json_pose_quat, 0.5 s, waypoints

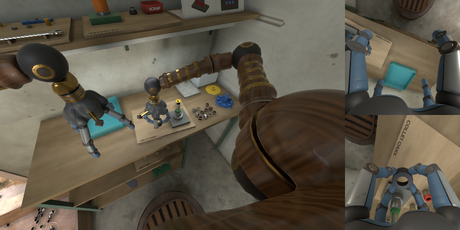R 573 -171 106, 0 1 -100, 89 -45 0, 51, tips 0 -35 177, 35 0 177, 0 36 177, -36 0 177. L 483 80 327, 2 -6 -100, -91 42 -4, 195, tips 0 110 179, 110 0 179, 0 -110 179, -110 0 179. Camera 105 -36 753, 56 -29 -77, -46 -89 0
{"right": {"position": [0.573, -0.171, 0.106], "rotation": [0.002, -0.851, -0.525, -0.004], "gripper": 0.051, "thumb": [0.000, -0.035, 0.177], "index": [0.035, 0.000, 0.177], "middle": [0.000, 0.036, 0.177], "ring": [-0.036, 0.000, 0.177]}, "left": {"position": [0.483, 0.080, 0.327], "rotation": [0.008, 0.537, -0.843, 0.030], "gripper": 0.195, "thumb": [0.000, 0.110, 0.179], "index": [0.110, 0.000, 0.179], "middle": [0.000, -0.110, 0.179], "ring": [-0.110, 0.000, 0.179]}}

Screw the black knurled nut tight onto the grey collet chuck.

{"right": {"position": [0.577, -0.209, 0.159], "rotation": [0.002, -0.747, -0.664, -0.001], "gripper": 0.037, "thumb": [0.000, -0.008, 0.163], "index": [-0.005, 0.000, 0.153], "middle": [0.000, -0.003, 0.154], "ring": [0.003, -0.001, 0.154]}, "left": {"rotation": [0.007, 0.537, -0.843, 0.031]}}
